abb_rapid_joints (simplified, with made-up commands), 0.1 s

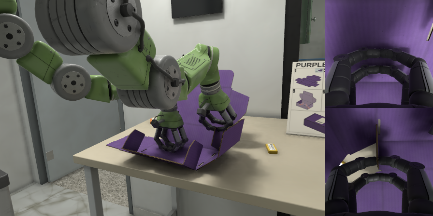R joints -10 -11 50 61 25 -93 -53, 579 -120 82, 39 2 -92, -2 100 1, 0, tips 18 -8 130, 18 6 131, -18 5 130, -18 -5 130. L joints -21 9 25 57 35 -110 -34, 507 30 -2, 2 0 -100, 1 100 0, 0, tips 19 6 128, 18 -4 128, -18 -4 128, -18 6 128. Torso joints 778. Base. Camera -179 -495 352, 76 61 -22, 62 -78 -6
T_ROB_R: MoveAbsJ [-10.4,-10.8,50.2,61.3,24.6,-93.1,-53.0], v10, fine, tool0;
T_ROB_R: g_MoveTo 0.0;
T_ROB_R: Set_thumb [17.9,-8.0,130.2];
T_ROB_R: Set_index [18.4,5.7,131.0];
T_ROB_R: Set_middle [-18.4,4.7,129.5];
T_ROB_R: Set_ring [-18.4,-5.2,129.8];
T_ROB_L: MoveAbsJ [-21.5,9.1,24.9,57.1,35.2,-109.8,-33.7], v10, fine, tool0;
T_ROB_L: g_MoveTo 0.0;
T_ROB_L: Set_thumb [18.9,6.3,127.8];
T_ROB_L: Set_index [18.4,-3.7,127.9];
T_ROB_L: Set_middle [-18.4,-4.0,128.3];
T_ROB_L: Set_ring [-18.4,6.1,128.5];
Set_torso [778.4];
Set_base [0.0,0.0,0.0];

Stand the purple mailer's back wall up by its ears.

T_ROB_R: MoveAbsJ [-11.3,-17.6,50.1,67.3,21.5,-88.1,-54.1], v300, fine, tool0;
T_ROB_R: Set_thumb [18.2,6.6,119.6];
T_ROB_R: Set_index [18.4,-17.9,111.8];
T_ROB_R: Set_middle [-18.4,-17.8,112.6];
T_ROB_R: Set_ring [-18.4,17.5,112.7];
T_ROB_L: MoveAbsJ [-21.3,9.9,23.0,55.6,34.1,-107.5,-35.0], v150, fine, tool0;
T_ROB_L: Set_thumb [18.9,-8.2,119.2];
T_ROB_L: Set_index [18.4,18.3,112.9];
T_ROB_L: Set_middle [-18.4,19.0,111.8];
T_ROB_L: Set_ring [-18.4,-18.3,111.9];
Set_torso [777.3];
Set_base [-0.1,-0.1,0.0];
